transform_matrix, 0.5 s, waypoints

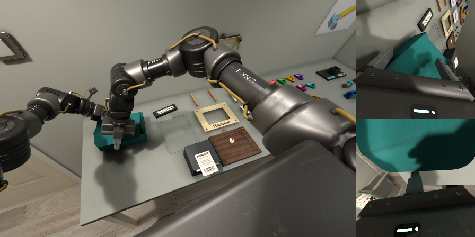R 493 56 119, -17 38 -91, -26 -91 -33, 0. L 665 17 93, -15 -75 -64, -73 -36 59, 110. Base. Head -26 52. Camera 118 -33 669, 56 -27 -78, -44 -90 0
right matrix: 0.951 -0.260 -0.166 0.493 -0.181 -0.906 0.382 0.056 -0.250 -0.333 -0.909 0.119; gripper: 0.000
left matrix: 0.673 -0.725 -0.146 0.665 -0.553 -0.362 -0.750 0.017 0.491 0.586 -0.645 0.093; gripper: 0.110
base: 0.000 0.000 0.000
head: -0.451 0.899

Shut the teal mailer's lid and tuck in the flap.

right matrix: 0.977 -0.212 -0.035 0.514 -0.186 -0.916 0.356 0.052 -0.108 -0.341 -0.934 0.101
left matrix: 0.673 -0.725 -0.146 0.664 -0.553 -0.362 -0.750 0.017 0.491 0.585 -0.645 0.094
base: 0.000 0.000 -0.001
